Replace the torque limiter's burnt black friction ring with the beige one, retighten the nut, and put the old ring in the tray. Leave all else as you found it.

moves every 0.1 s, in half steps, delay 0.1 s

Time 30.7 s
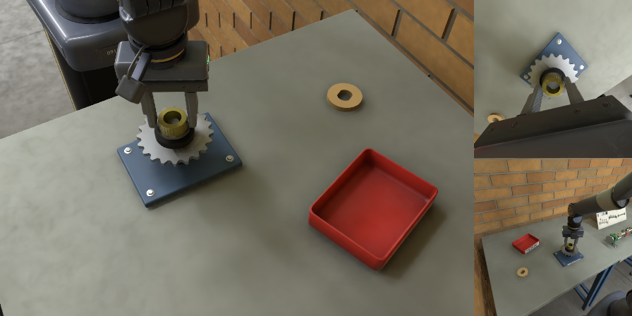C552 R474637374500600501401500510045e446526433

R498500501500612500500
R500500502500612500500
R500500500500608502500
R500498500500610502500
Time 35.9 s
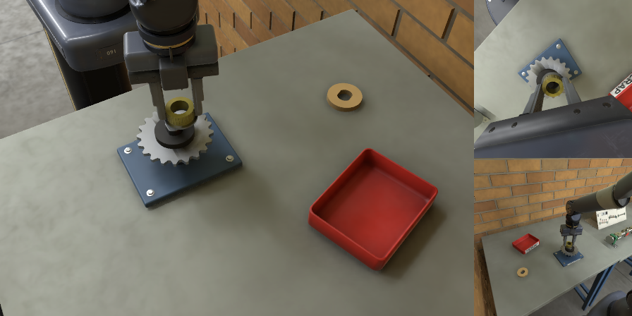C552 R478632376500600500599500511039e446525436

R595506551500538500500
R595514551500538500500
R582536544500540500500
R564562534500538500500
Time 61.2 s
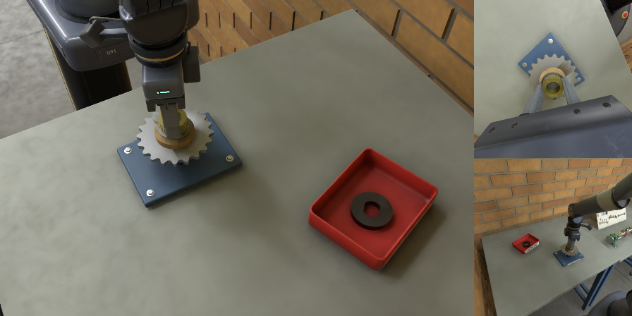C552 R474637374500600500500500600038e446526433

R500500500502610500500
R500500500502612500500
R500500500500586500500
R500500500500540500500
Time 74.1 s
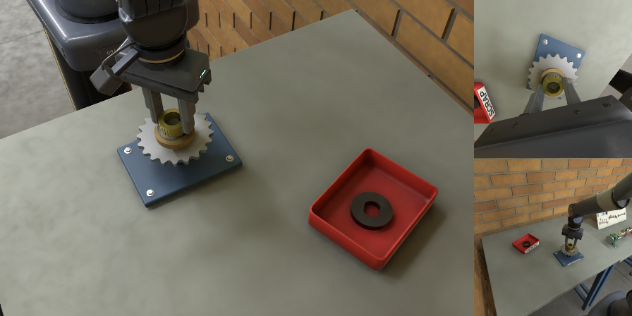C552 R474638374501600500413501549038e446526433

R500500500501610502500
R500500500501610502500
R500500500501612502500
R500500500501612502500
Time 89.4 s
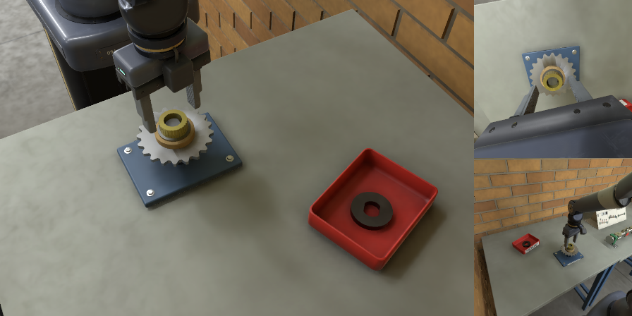C552 R474631374500600500579500561067e445525435

R500402500
R500420500
R500448502
R498478501
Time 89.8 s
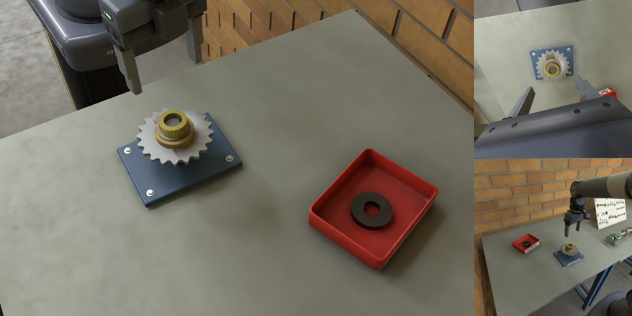C552 R474612374500600499579500561080e441521444

hold
hold
hold
hold
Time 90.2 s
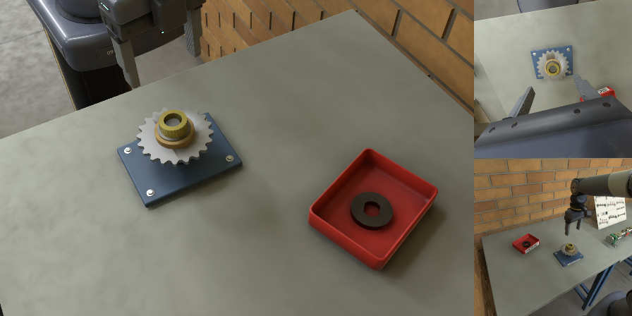C552 R474611374500600500579500561080e441521445

hold
hold
hold
hold
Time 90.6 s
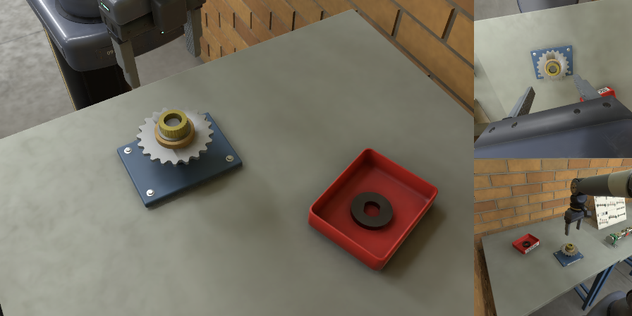C552 R474611374500600500579500561080e441521445

hold
hold
hold
hold
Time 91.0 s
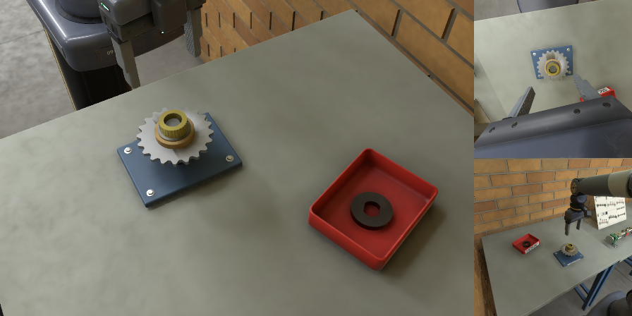C552 R474611374500600500579500561080e441521444

done
